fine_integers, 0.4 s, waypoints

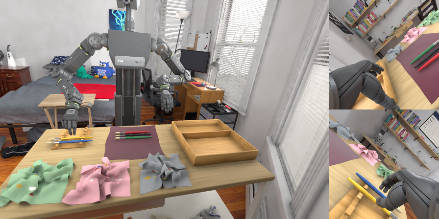R 475 -295 55, 31 0 -95, 95 0 31, 20, tips 13 23 104, 20 55 106, 5 56 105, -8 34 56, -18 33 50. L 360 196 128, 26 0 -97, -97 0 -26, 81, tips 13 10 103, 18 -89 104, 3 -90 105, -11 -90 102, -24 -88 86. Base. Camera 1273 -71 499, -89 26 -37, 25 96 8
47487,-29481,5513,20503,20560,3194,1952,1262,2328,10403,2003,5524,10574,519,5556,10509,-830,3393,5570,-1762,3281,4970,35973,19638,12781,-20819,20799,-2713,8060,1263,1036,10329,1773,-8907,10424,333,-8957,10524,-1053,-9009,10211,-2363,-8790,8572,0,0,0

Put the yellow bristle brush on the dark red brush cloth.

47471,-30586,2716,20528,20539,3162,2010,1256,2326,10399,2004,5525,10576,520,5561,10506,-832,3395,5572,-1816,3323,4940,35973,19639,12781,-20823,20810,-2710,8060,1263,1036,10329,1773,-8907,10424,334,-8957,10524,-1053,-9009,10211,-2363,-8790,8572,-9,-5,0
